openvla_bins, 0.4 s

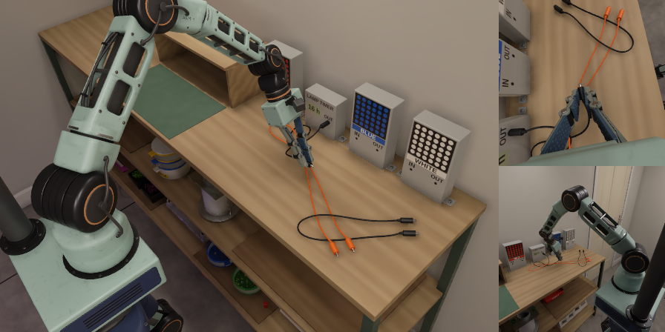R 147 -23 1191, 39 83 39, -66 55 -51, 13. Base. Camera 876, -8 -72 -69

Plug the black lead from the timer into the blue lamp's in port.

146 122 129 124 86 89 0 128 128 128
